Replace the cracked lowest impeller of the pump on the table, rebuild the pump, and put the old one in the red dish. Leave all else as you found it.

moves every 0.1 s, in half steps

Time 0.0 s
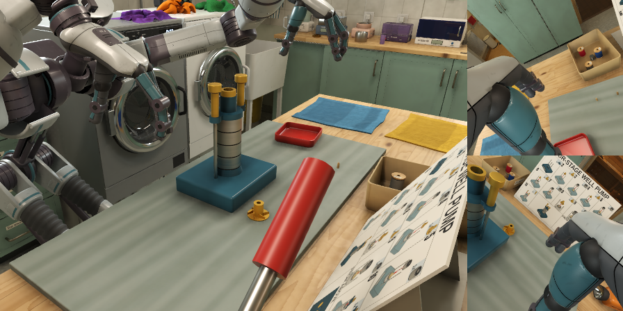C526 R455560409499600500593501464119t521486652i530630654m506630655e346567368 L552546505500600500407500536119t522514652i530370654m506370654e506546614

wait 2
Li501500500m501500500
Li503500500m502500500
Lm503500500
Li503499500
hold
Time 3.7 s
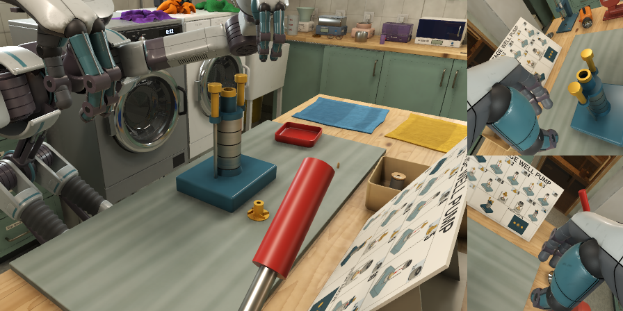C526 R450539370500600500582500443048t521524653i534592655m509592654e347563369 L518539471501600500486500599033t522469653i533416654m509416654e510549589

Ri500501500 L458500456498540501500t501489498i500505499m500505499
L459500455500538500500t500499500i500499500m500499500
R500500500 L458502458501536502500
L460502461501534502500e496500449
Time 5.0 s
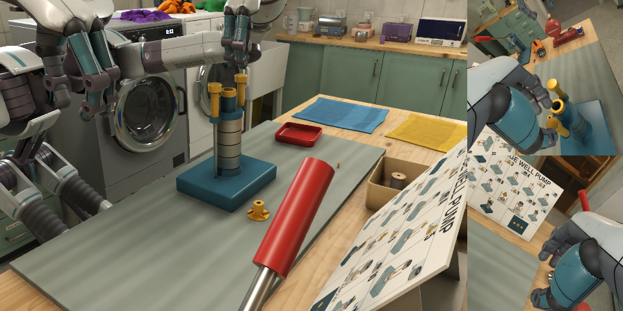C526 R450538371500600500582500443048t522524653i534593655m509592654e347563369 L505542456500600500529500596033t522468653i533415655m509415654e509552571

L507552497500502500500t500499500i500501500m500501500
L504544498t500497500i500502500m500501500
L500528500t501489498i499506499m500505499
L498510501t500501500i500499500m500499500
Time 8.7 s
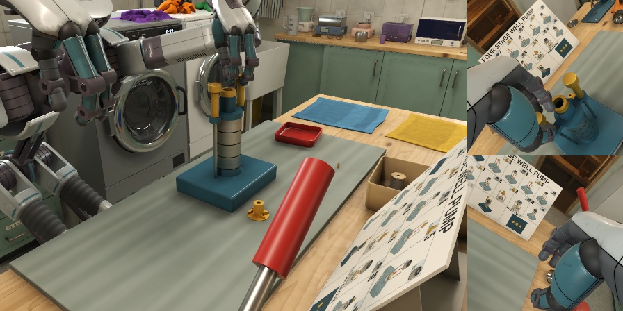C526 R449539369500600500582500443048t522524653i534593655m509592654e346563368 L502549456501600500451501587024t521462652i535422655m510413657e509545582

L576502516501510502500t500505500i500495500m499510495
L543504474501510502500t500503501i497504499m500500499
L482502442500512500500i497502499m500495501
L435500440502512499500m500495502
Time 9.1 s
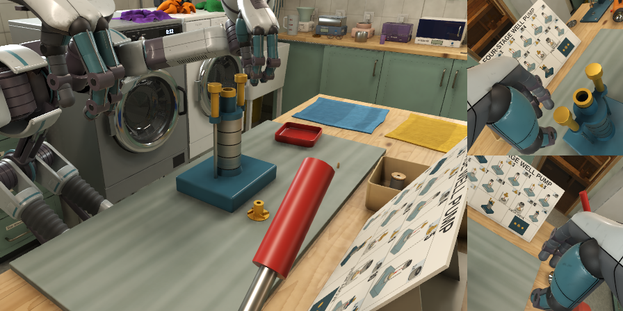C526 R451539371500600500582500443048t522524653i534593655m509592654e347562369 L512549455500600500457500590027t521466653i535418655m509421653e509548580

L415498473502510499500e495488476
L425500508500510500500t511493500e499494503
L474500539498510501500t509489499e504508538
L528500555498512501500t502497500
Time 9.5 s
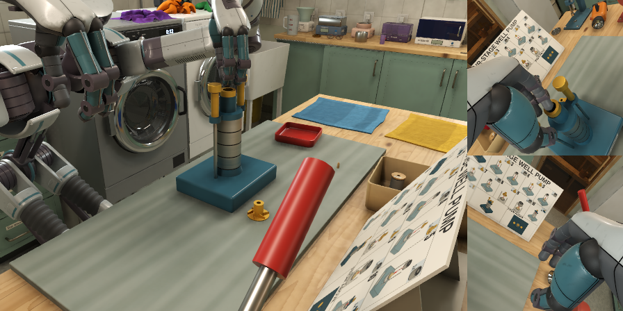C526 R450538370500600500582500443048t522524653i534593655m509592654e347562369 L498549454501600500464500593028t522466653i533418654m509418654e509547579

L574502545500510500500t499500500
L592502522501510502500
L567502487501510502500m500509498
L521502459501510502500i499507499m500502500
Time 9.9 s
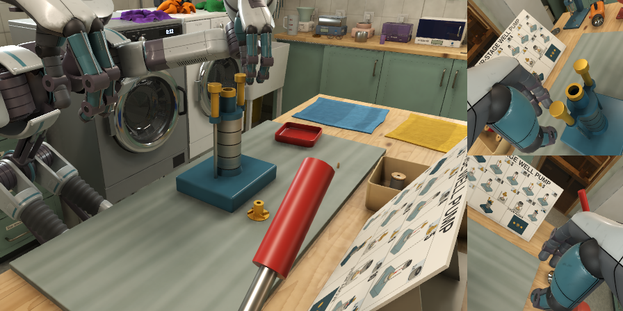C526 R450539371500600500582500443048t522524653i534593655m509592654e347563368 L512549459500600499471500596028t521466653i534417655m509418654e510551583

L460500450502510499500i500502500e495486456
L421500462501510497500m500499500
L416498499499510498500i500499500
L435500526498512501500t512492500
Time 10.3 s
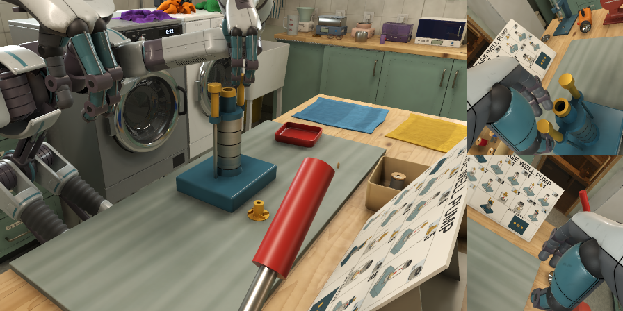C526 R451539371500600500582500443048t522524653i534593655m509592654e347563369 L501549453500600500478500598034t517472654i534418655m509418654e510549577

L496500544500510500500
L550500547500510500500t501498500
L587500526501510502500t499500500
L590504498501510502500m499509498e501508493
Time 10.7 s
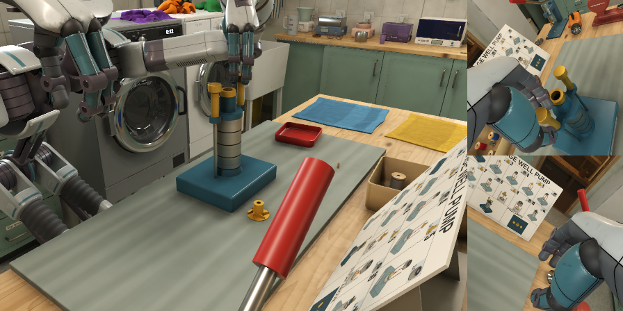C526 R450539370500600500582500443048t522524653i534593655m509592654e347563368 L506548459501600500486501599033t522466653i535413655m510412656e511553582

L553504471501510502500i499505499m499507498
L499500454500510500500i499506499m500502500
L440500461501510497500i500502500m500499500
L413498483501510497500
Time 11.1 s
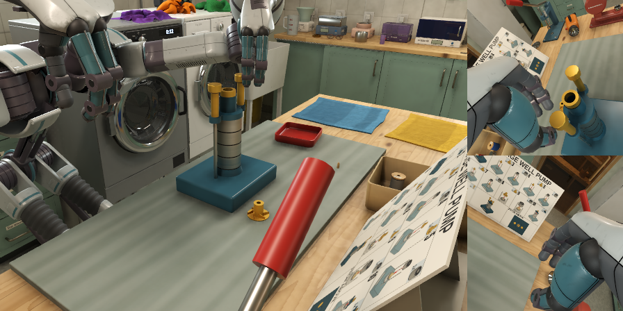C526 R451539371500600500582500443048t522524653i534593655m509592654e347562369 L509549452500600500493500600029t517468653i534419654m509419654e510553575

L421498521500510500500i500499500m500499500
L453500541498510501500t511490500e504508533
L517500547498510501500e505508540
L568502533501510502500t501499500
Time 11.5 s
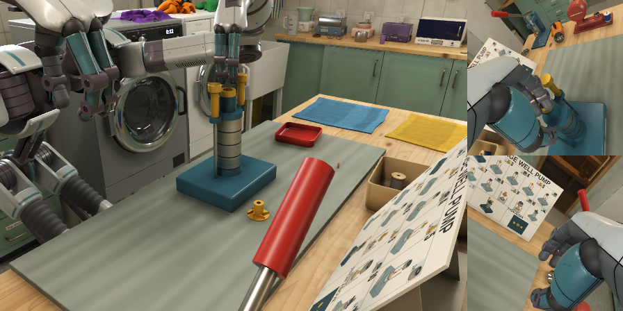C526 R450538370500600500582500443048t522524653i534593655m509592654e347563369 L499549458501600500501500600029t522466653i534418654m509416655e511554580

L591502502501510502500
L583504475501510502500m499510498
L534504460500510500500t499500500i498507499
L476500458500510500500m500501500
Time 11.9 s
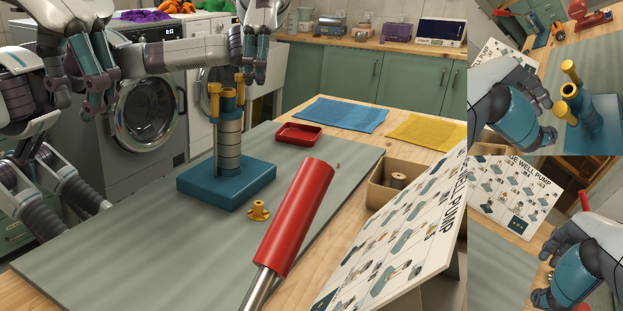C526 R451539371500600500582500443048t522524653i534593655m509592654e347563368 L513549455499600500508500600028t522466653i534417654m509418654e510556575

L426498479501510497500i500501500e497496484
L411498508501510497500e501498511
L432498540500510500500t507496500e504506533
L474500549498510501500t510490499e506514537
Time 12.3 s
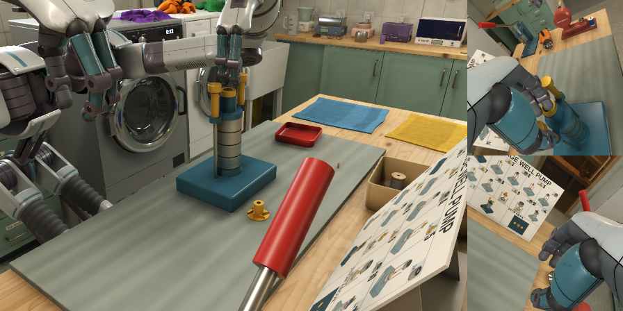C526 R450539371500600500582500443048t522524653i534593655m509592654e347563369 L499549455501600500516500599030t519469654i534418654m509418655e510555575

L539498537499510503500t503496499e504510527
L581502513501510502500t500499500
L589504479503510501500t499501500
L566508461503510501500m499510497
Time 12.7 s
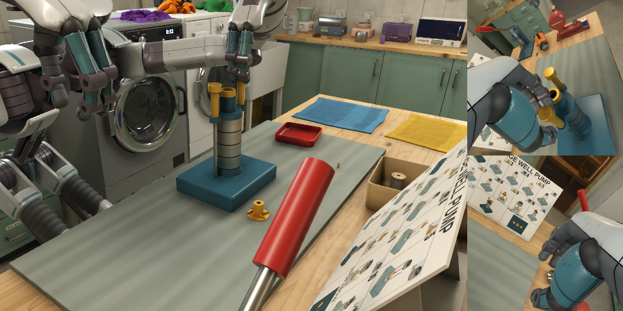C526 R449538370500600500582500443048t522524653i534593655m509592654e346562369 L508548457500600500524500597032t522466653i535411656m509415655e511557575

L511506477500510500500i498508499
L460500503499508498500m500501500
L452496515499506498500i500501500m500499500
L476496511
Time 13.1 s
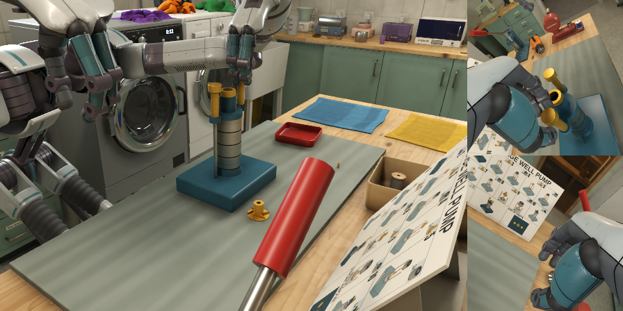C526 R450539371500600500582500443048t522524653i534593655m509592654e347562369 L506548456500600500529500596028t522466653i533418655m509419654e510558572

Li500499500m500499500
L504504498i500499500
hold
hold
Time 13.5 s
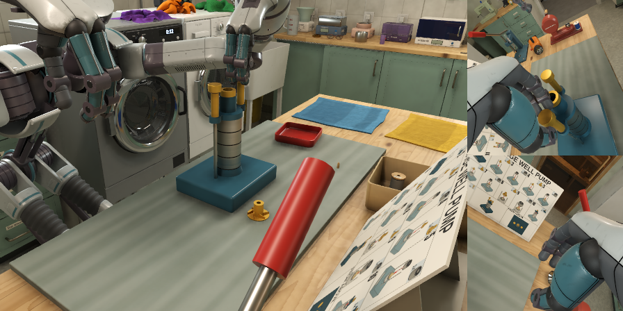C526 R450539370500600500582500443048t522524653i534593655m509592654e347562369 L506549456500600500529500596028t522466653i534418655m509418654e510558572

hold
L498498501
L500498500
hold
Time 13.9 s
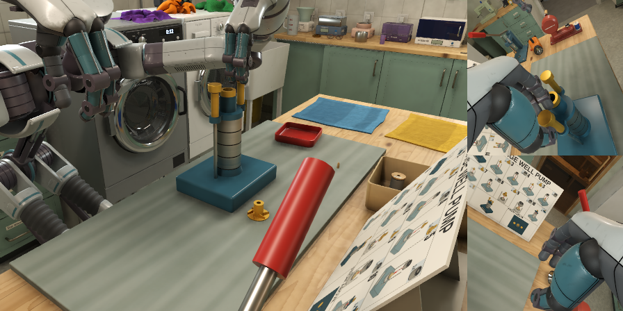C526 R450539371500600500582500443048t522524653i534593655m509592654e347562369 L506548456500600500529500596028t522466653i534418655m509418654e510558572

hold
hold
L465502510e501494513
L442502518e503500521
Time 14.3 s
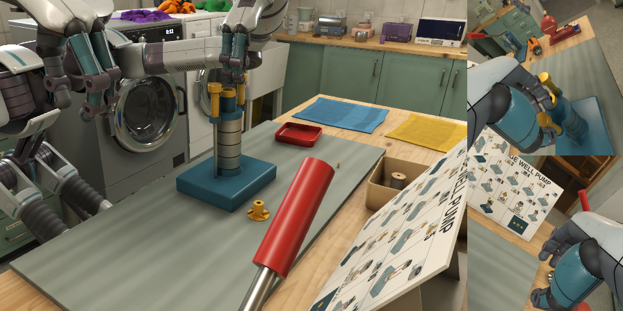C526 R450539370500600500582500443048t522524653i534593655m509592654e347562369 L502549457500600500529500596029t522466653i534418655m509417654e510557573

L474500525e503500521
L536498521
L580500496
L588504471
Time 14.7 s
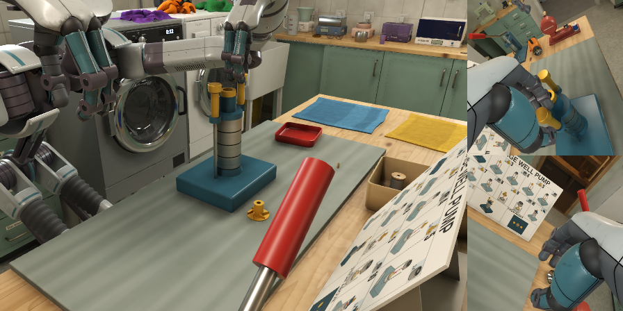C526 R449538371500600500582500443048t522524653i534593655m509592654e346562369 L507548458500600499530501595033t522466653i535413655m510412656e511558575

L556506454i500501500m498512497
L509504454502498499500m499504499
L451500474m500501500e497492484
L415496502m500499501e501494513
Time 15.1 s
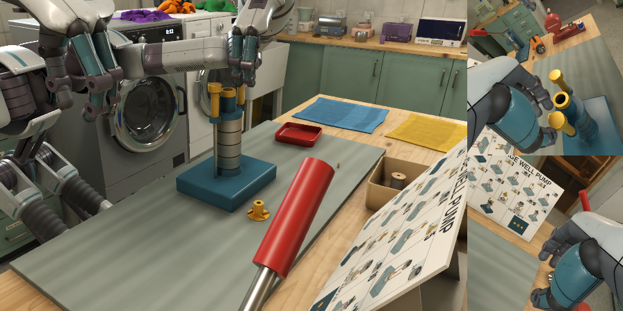C526 R451539370500600500582500443048t522524653i534593655m509592654e347563369 L507549452500600500529500596030t516469653i534418655m509419654e510556567

L422498536
L446498551t509493500m500499500
L505500544t506492500
L556500525t501498500
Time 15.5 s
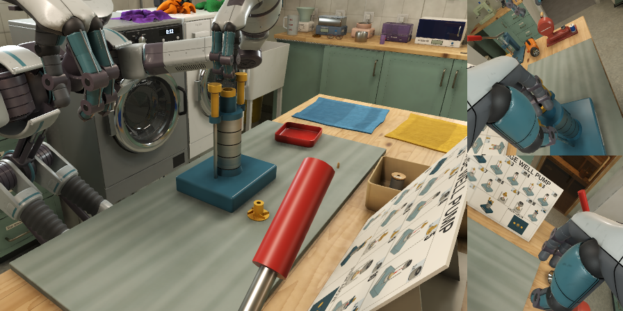C526 R450538371500600500582500443048t522524653i534593655m509592654e347563369 L500548460501600500530500596029t522466653i534418655m509415655e511558575

L585502489
L587506464e494490463
L546506452m499510498e492486455
L496502458i498506499m500502500e493486466
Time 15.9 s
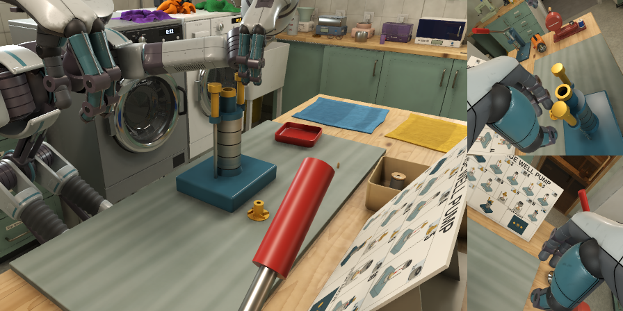C526 R451539370500600500582500443048t522524653i534593655m509592654e347562369 L512549453499600500529500596028t522466653i534417655m509419654e510556570

L439500482e498496492
L414496509
L426500541
L457498550t510491500i501500500
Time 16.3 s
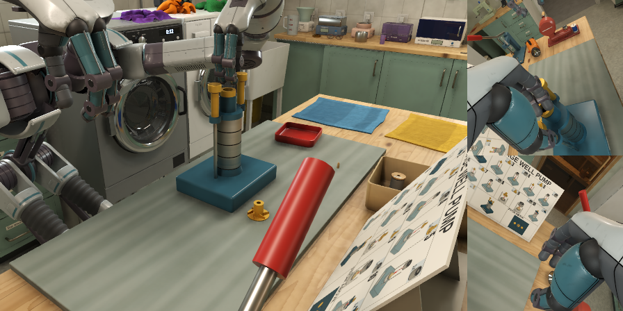C526 R450538371500600500582500443048t522524653i534593655m509592654e347563369 L499548456501600500529500596030t520469654i533418655m509418655e510557571

L519500542
L566502518t501498500
L587504484t499500500e497494484
L581506460
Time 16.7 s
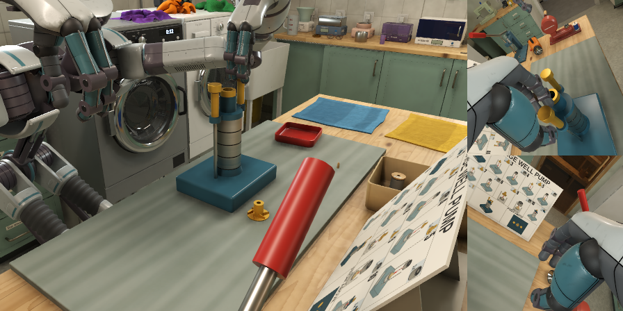C526 R449538370500600500582500443048t522524653i534593655m509592654e346563369 L509548457500600500530500595032t522466653i536412656m509415655e511558574

L537504452i498504499m499508498
L482502460i498506499m500501500
L432498487i499501500
L414498518m500499500
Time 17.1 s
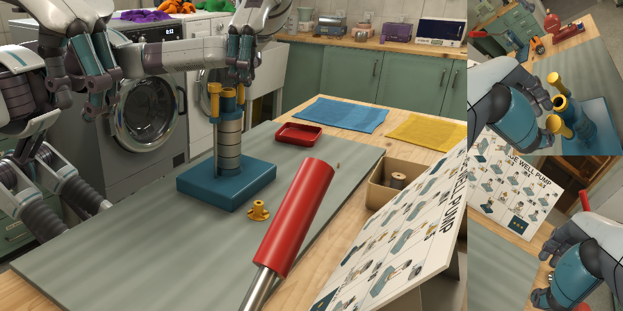C526 R451539370500600500582500443048t522524653i534593655m509592654e347562369 L505548452500600500529500596033t512472653i533418655m509418655e510556568

L433498546e507506545
L469500552t511490500
L530500537t504495499
L573500510t501499500
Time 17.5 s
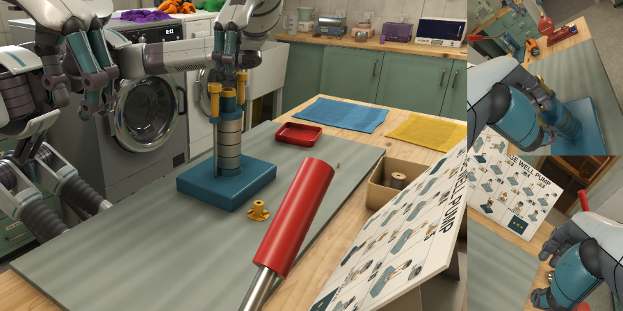C526 R450538371500600500582500443048t522524653i534593655m509592654e347563369 L501548460501600499530500595030t523465653i533418655m510412656e511558575

L587502478
L575506457t499501500m499510497
L527506454e492484464
L471502465i500504499m500501500e494488478
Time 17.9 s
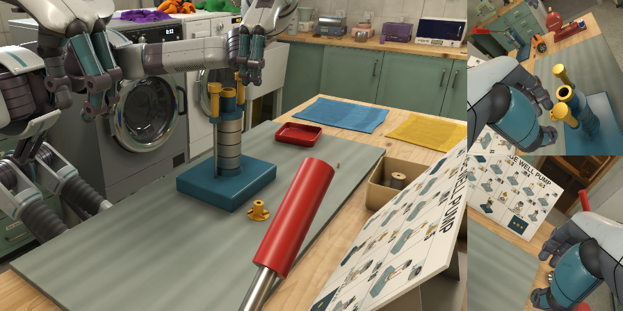C526 R451539370500600500582500443048t522524653i534593655m509592654e347563369 L512549452499600500529500596027t522466653i533418655m509419654e510557568

L425496495i500501500e500494504
L412498525
L440500547
L483500550t508490499
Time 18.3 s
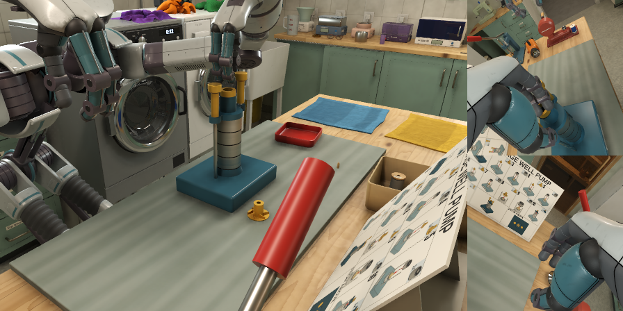C526 R450538371500600500582500443048t522524653i534593655m509592654e347562369 L498548457501600500529500596029t521467653i533418655m509418655e510557572

L544500533t502497500
L579502505t500499500
L586504471t499501500
L560504454e493484457
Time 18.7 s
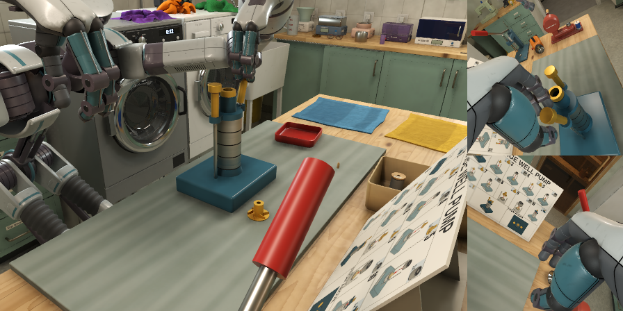C526 R450539370500600500582500443048t522524653i534593655m509592654e346562369 L511548456499600500530500595029t522466653i534416655m509417655e511558573

L503502472m500502499e496488482
L456500505i500501499
L450494516
L476498511
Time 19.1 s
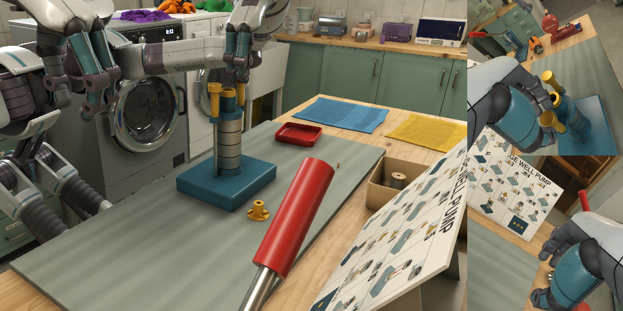C526 R450538371500600500582500443048t522524653i534593655m509592654e347563368 L505548456500600500529500596028t522466653i534418654m509418654e510557572

Lm500499500
hold
L502502499
hold
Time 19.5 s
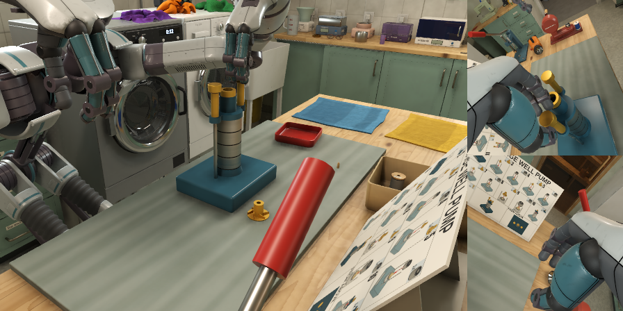C526 R450539370500600500582500443048t522524653i534593655m509592654e347563368 L506548456500600500529500596028t522466653i534418654m509418654e510557572

hold
L467504509
L444508517
L474506525
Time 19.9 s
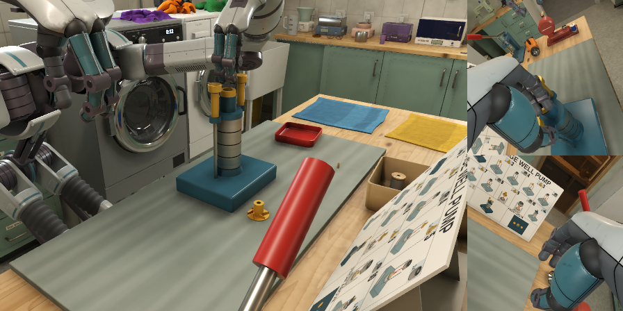C526 R450539370500600500582500443048t522524653i534593655m509592654e347563369 L499549458500600500529500596028t522466653i534418654m509417654e511558574

L535500523e502504519
L579500499e498492496
L585504470m500502500
L553506452m499508498
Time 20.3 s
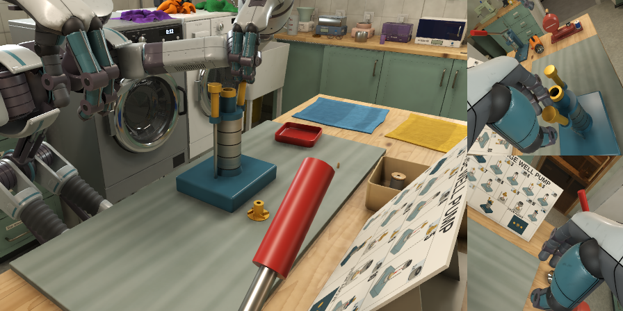C526 R450538370500600500582500443048t522523653i534593655m509592654e347562369 L511549456500600500530500595030t522466653i534415655m509417655e510557573

L508506450
L450498472m500501500
L416496504
L422496536m500499500e506502537
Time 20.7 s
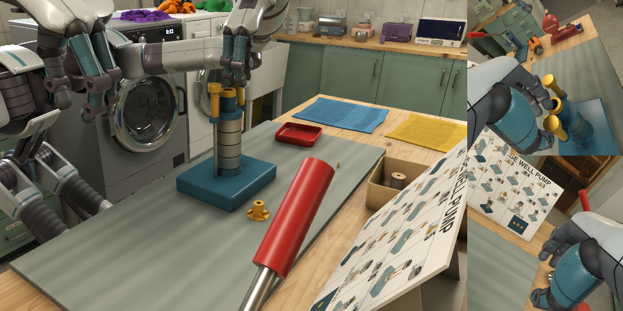C526 R450539370500600500582500443048t522524653i534593655m509592654e347562369 L502549453500600500529500596033t516471653i534418654m509418654e510557569

L449500552t507496500
L507500545
L556502525
L584502492
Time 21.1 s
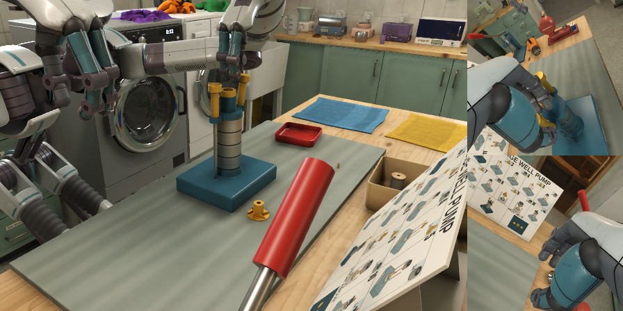C526 R450538371500600500582500443048t522524653i534593655m509592654e347563369 L504548460500600499530500595032t522466653i534418654m510411656e511558576

L582504462
L543502449m499507499e491484458
L492502455m500502500
L439498482
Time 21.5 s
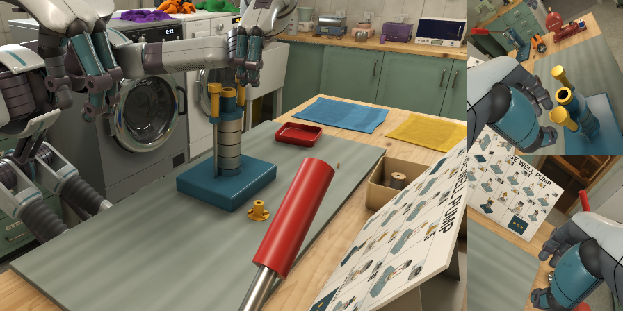C526 R451539370500600500582500443048t522524653i534593655m509592654e347562369 L510549451499600500529500596028t522466653i534418654m509418654e510556568

L413498512
L431498541
L460500551t507495500
L522500543e505504540
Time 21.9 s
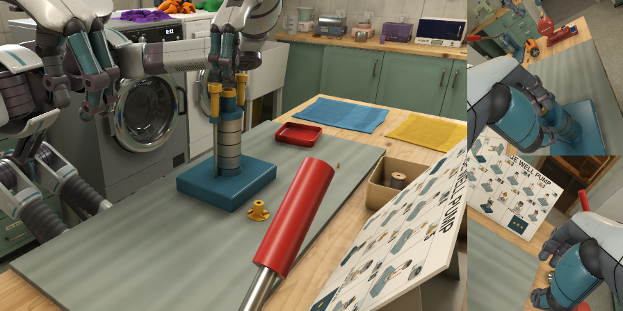C526 R450538371500600500582500443048t522524653i534593655m509592654e347562369 L498549459501600500529500596028t522466653i534418654m509418654e511558574

L566500518t500499500
L585502485
L576504459t499500500
L532504450m499507498
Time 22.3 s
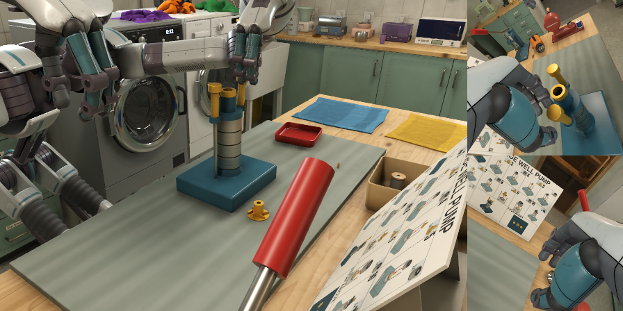C526 R450539370500600500582500443048t522524653i534593655m509592654e346562369 L512549455499600500530500596029t521466653i534417655m509417655e510558572

L481500458m500501500
L432498485e499496498
L414496518e504498527
L435498545
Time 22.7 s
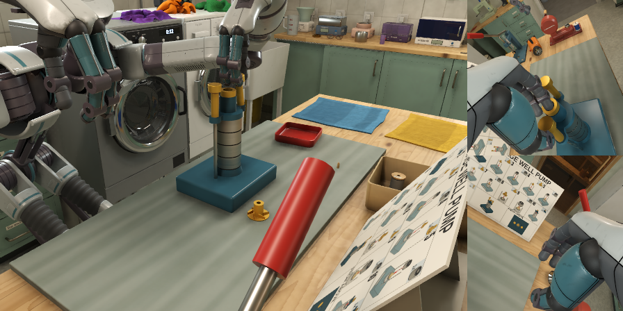C526 R451539370500600500582500443048t522524653i534593655m509592654e347563369 L501549454500600500529500596032t518470654i534418654m509418655e510557570

L471498553t507494500
L531502539
L573502510t501499500
L586502476
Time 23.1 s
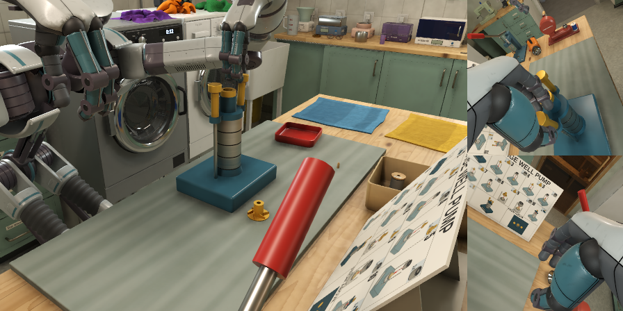C526 R450538371500600500582500443048t522524653i534593655m509592654e347562369 L506548459500600500530500595031t522466654i534418654m510412656e511558575

L571504454
L521504451m499504499e492484459
L465500463m500501499
L425496495
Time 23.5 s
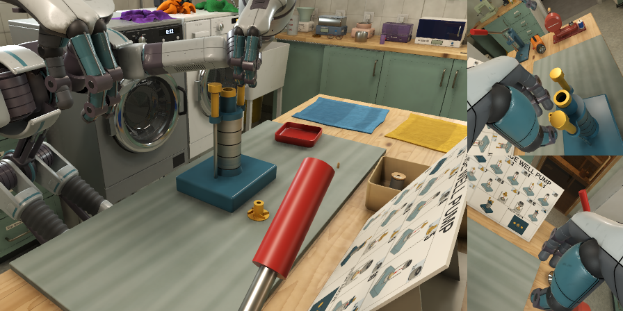C526 R451539370500600500582500443048t522524653i534593655m509592654e347562369 L508549451499600500529500596027t521466653i534418654m509418654e510556568

L415496526
L443500548t505499500
L482500552t507495499
L542500534t501499499e503504531
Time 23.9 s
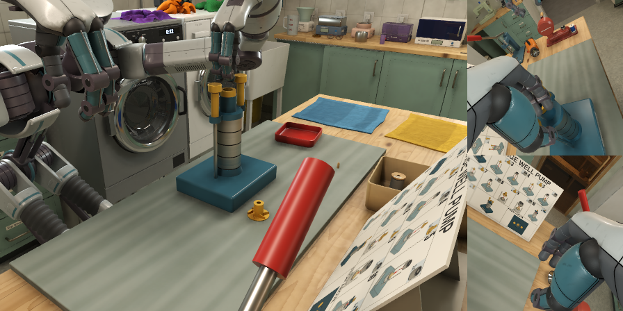C526 R450538371500600500582500443048t522524653i534593655m509592654e347562369 L499548460501600500529500596027t522466653i534418654m509418654e511558574

L579502503e500496500
L582502469t499501500e496490467
L563506455e493490457
L508502474m499504500
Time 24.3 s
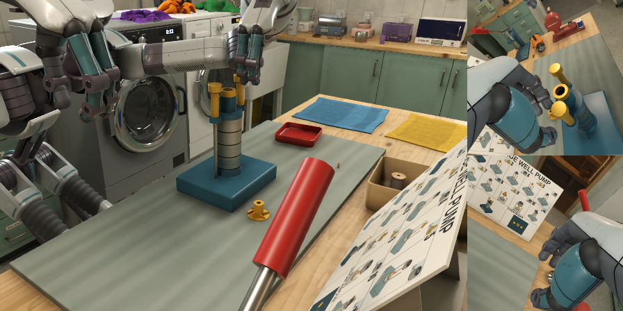C526 R450539370500600500582500443048t522524653i534593655m509592654e347563369 L513549454499600500529500596029t522466653i534418654m509418654e510557570

L456498505m500501500
L448498517
Lm500499500
hold
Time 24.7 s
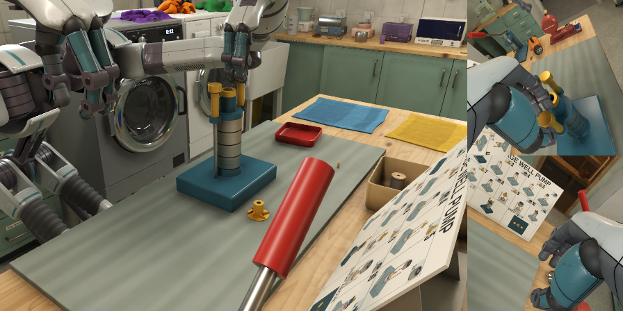C526 R450538371500600500582500443048t522523653i534593655m509592654e347562369 L505548457500600500529500596028t521467653i534418654m509418654e510558572

hold
hold
L498498501
L493498503
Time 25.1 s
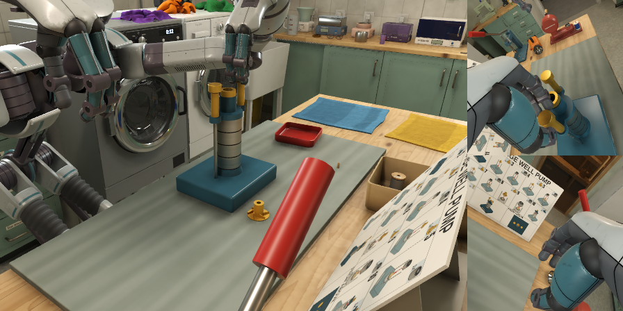C526 R450539371500600500582500443048t522524653i534593655m509592654e347562369 L505548456500600500529500596029t521467653i534418654m509418654e510558572

L465500510
L446502516
L480502523e503502525
L537500523
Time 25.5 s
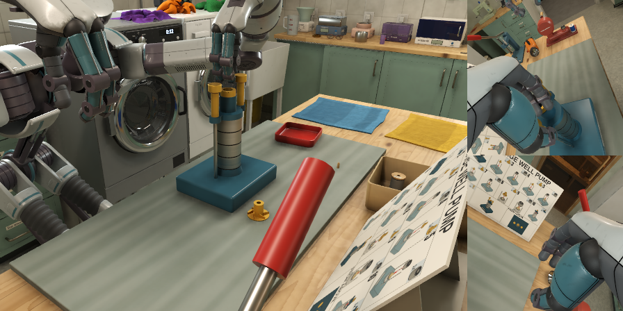C526 R450539370500600500582500443048t522524653i534593655m509592654e347562369 L500549460501600500529500596029t521467653i534418654m509417654e511558575

L579500499
L583502470
L552504450m499508498
L506502451m500503499
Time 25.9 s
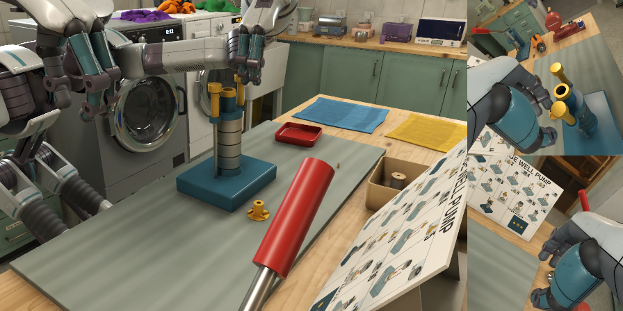C526 R451539370500600500582500443048t522524653i534593655m509592654e347562369 L512549454499600500529500596029t521467653i534418654m509418654e510558570

L448500473m500501500e497490488
L416498504m500499500
L423498538
L451498551t505495500
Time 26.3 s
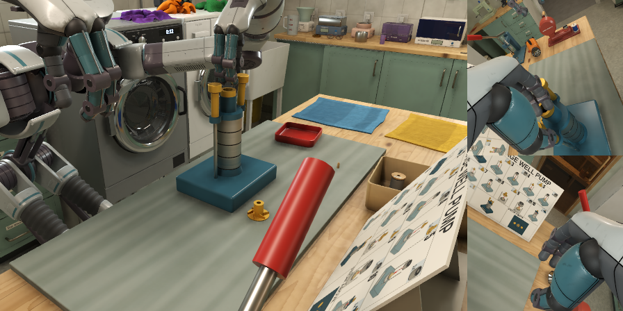C526 R450538371500600500582500443048t522524653i534593655m509592654e347563369 L499549456501600500529500596030t520468653i534418654m509418654e510557571

L509500544
L557500524t501499500
L584502492
L580502463e494488463
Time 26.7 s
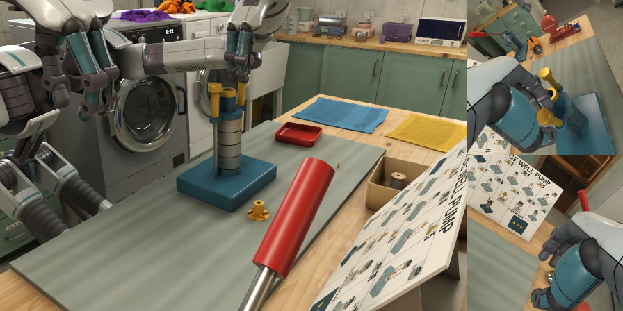C526 R450538370500600500582500443048t522523653i534593655m509592654e347563369 L508548458500600500530500595031t522466653i535414655m509415655e511559574

L543504449m499507499e492484455
L492502455m500502500e493486466
L438498480
L412494510
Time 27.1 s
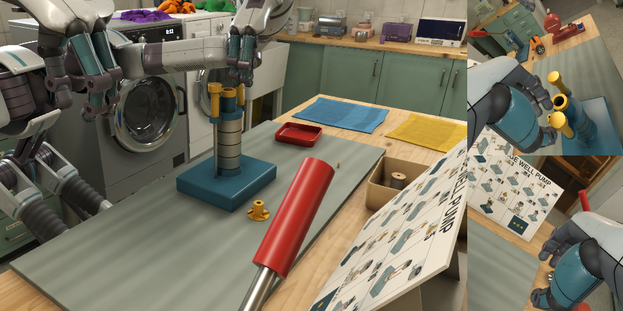C526 R451539370500600500582500443048t522524653i534593655m509592654e347562369 L506548452500600500529500596030t517468653i534418654m509418654e510556568

L429498542
L463500552
L522502543t502497500
L566502518t500499500e501500517
